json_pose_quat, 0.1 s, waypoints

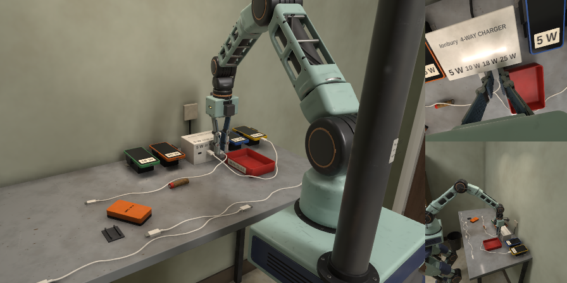R 575 -184 858, 0 0 -100, -9 -100 0, 15. Base. Camera -269 574 1316, 71 -61 -36, -64 -77 3
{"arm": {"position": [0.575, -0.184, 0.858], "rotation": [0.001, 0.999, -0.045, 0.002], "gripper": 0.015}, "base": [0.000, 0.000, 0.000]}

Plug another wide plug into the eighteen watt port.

{"arm": {"position": [0.578, -0.184, 0.858], "rotation": [0.001, 0.999, -0.045, 0.003], "gripper": 0.000}, "base": [0.000, -0.001, 0.000]}
